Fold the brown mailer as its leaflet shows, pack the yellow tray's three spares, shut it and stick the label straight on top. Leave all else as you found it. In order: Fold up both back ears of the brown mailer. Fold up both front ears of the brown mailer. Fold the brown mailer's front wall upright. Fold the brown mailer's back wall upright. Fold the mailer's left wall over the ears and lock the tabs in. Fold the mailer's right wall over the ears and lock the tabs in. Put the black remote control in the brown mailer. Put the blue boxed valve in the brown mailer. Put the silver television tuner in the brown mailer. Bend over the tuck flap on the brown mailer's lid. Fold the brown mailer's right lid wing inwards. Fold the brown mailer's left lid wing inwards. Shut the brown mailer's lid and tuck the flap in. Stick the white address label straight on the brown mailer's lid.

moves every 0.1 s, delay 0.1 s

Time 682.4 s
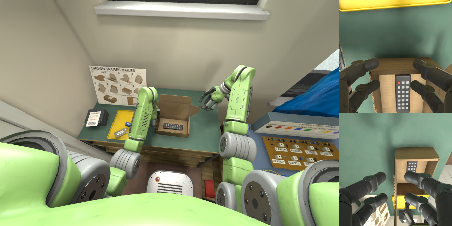C556 R552635352456590506487500401025t518479647i518521646m482521647r482480647e560601277 L471662339501600500518499598047t518532646i518468646m482469646r482532646e455619266 E506557

L437507505500503501500
L439514504500504501500
L442519504500504501500
L451518502500503501500
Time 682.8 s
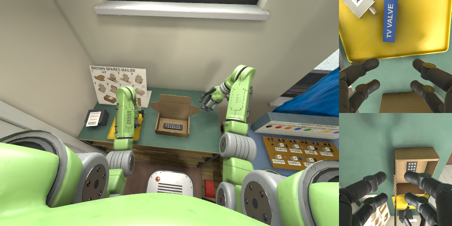C556 R552635352456590506487500401025t518479647i518521646m482521647r482480647e560601277 L444665342501600500523500597047t518532646i518468646m482469646r482532646e450619267 E506557

L463514501500503501500
L480508500
hold
L499499499
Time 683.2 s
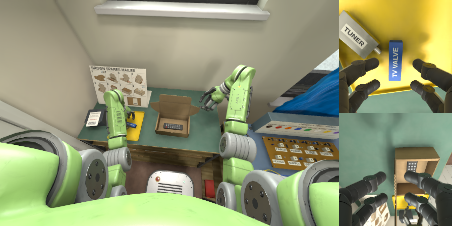C556 R552635352456590506487500401025t518479647i518521646m482521647r482480647e560601276 L428672343501600499527500596047t518532646i518468646m482469646r482532646e446620269 E506557

hold
L501501499t500498500i500502500m500502500r500498500
L505508500t500497500i500504500m500504500r500495500
L509514499t500498500i500501500m500501500r500498500
